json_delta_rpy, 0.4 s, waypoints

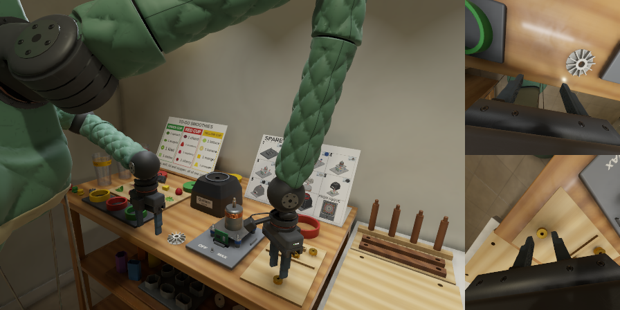R 282 -627 56, 0 0 -100, 77 64 0, 36. L 356 -203 48, 0 -1 -100, -29 -96 1, 74. Base. Camera -314 -654 524, 93 25 -28, 27 -96 3

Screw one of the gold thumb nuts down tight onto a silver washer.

{"right": {"position": {"x": -0.1, "y": -1.4, "z": -0.4}, "rotation": {"roll": 0.1, "pitch": 0.2, "yaw": 42.5}}, "left": {"position": {"x": 0.1, "y": 0.1, "z": 0.0}}, "base": {"forward": -0.1, "left": 0.0, "turn_left": 0.0}}
